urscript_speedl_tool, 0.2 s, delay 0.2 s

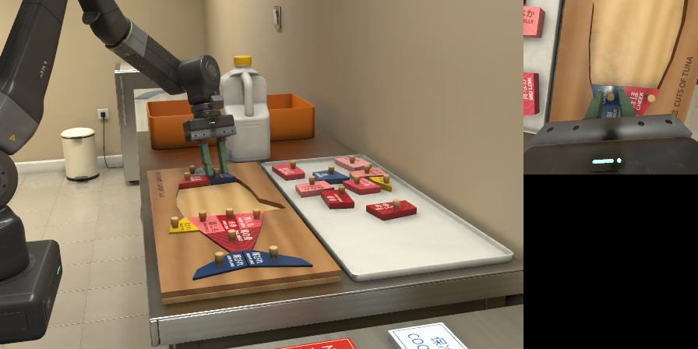R -112 375 1250, 14 95 -27, -88 -1 -48, 27. Base. Camera 417, -1 30 95, 100 2 0

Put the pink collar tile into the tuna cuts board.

speedl(in_tool([0.055, -0.059, -0.091, 0.03, -0.02, -0.04]), a=5)
rq_move(191)
set_base([0.000, 0.000, 0.00])
